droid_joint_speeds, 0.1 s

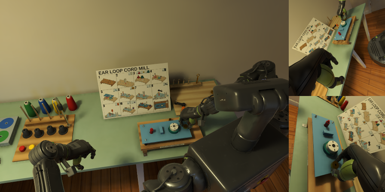R joints 91 48 -113 138 38 -60 74, 352 -89 856, -2 0 -100, 84 54 -1, 9, tips 15 30 124, 15 64 125, 7 45 63, -10 43 56, -22 42 51. L joints 76 99 -68 102 127 -80 -63, 331 432 996, -1 -1 -100, -40 92 0, 25, tips 15 -19 125, 15 -74 125, 7 -44 74, -10 -41 66, -21 -39 60. Torso joints 381. Base. Camera -144 405 1770, 63 -32 -71, -48 -88 -3

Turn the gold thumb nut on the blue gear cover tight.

[-0.29, -0.85, 0.31, -0.03, 0.21, -1.93, 2.07, 1.00, 0.000, 0.000, 0.000, 0.000, 0.000, 0.000, 0.000, 0.000, 0.000, 0.000, 0.000, 0.000, 0.000, 0.000, 0.000, 0.01, 0.00, 0.02, 0.00, 0.00, -0.03, 0.02, 0.74, 0.000, 0.000, 0.000, 0.000, 0.000, 0.000, 0.000, 0.000, 0.000, 0.000, 0.000, 0.000, 0.000, 0.000, 0.000, -0.009, 0.000, 0.000, 0.00]
